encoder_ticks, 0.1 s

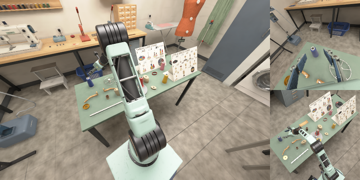R joints 11 41 -4 88 -106 -35 -101, 750 -28 216, 65 37 -66, 49 -87 -1, 73. Torso joints 349. Base. Camera -17 87 704, 53 -41 -74, -61 -79 0
2174,2512,2003,3052,841,1653,902,73,349,0,0,2048

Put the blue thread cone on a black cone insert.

2147,2571,2023,2999,870,1694,893,73,349,0,0,2048
